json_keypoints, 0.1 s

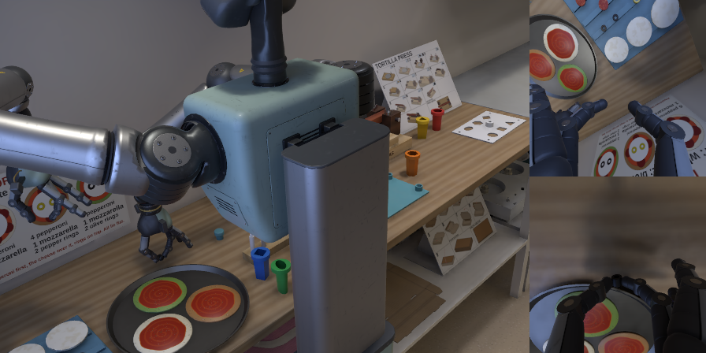R 495 74 42, 1 -1 -100, 2 -100 1, 11, tips 0 -16 145, 23 82 143, 0 12 146, -23 83 143. L 477 351 310, 1 0 -100, 64 76 0, 30, tips 0 24 145, 23 -101 131, 0 -23 146, -23 -102 129. Base. Camera -709 655 949, 69 -56 -47, -66 -75 -8
{"right": {"points": [494.0, 75.6, 161.9, 494.7, 89.6, 41.7, 495.3, 58.9, 42.1], "thumb": [0.0, -16.0, 144.7], "index": [23.0, 81.6, 143.2], "middle": [0.0, 12.5, 146.2], "ring": [-23.0, 83.0, 142.8]}, "left": {"points": [476.1, 351.2, 429.6, 492.8, 370.0, 309.7, 460.8, 332.1, 309.6], "thumb": [0.0, 24.4, 145.0], "index": [23.0, -100.7, 130.9], "middle": [0.0, -22.9, 146.5], "ring": [-23.0, -102.3, 129.4]}, "base": [0.0, 0.0, 0.000]}

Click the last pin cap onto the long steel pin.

{"right": {"points": [494.0, 75.8, 166.0, 494.8, 84.5, 45.9, 495.2, 64.5, 46.1], "thumb": [0.0, -11.6, 143.3], "index": [23.0, 83.1, 142.7], "middle": [0.0, 6.6, 144.0], "ring": [-23.0, 83.9, 142.5]}, "left": {"points": [476.1, 351.2, 429.5, 492.9, 370.1, 309.6, 460.8, 332.0, 309.5], "thumb": [0.0, 25.0, 144.9], "index": [23.0, -103.0, 128.7], "middle": [0.0, -23.0, 146.7], "ring": [-23.0, -102.6, 129.1]}, "base": [0.0, -0.2, 0.000]}
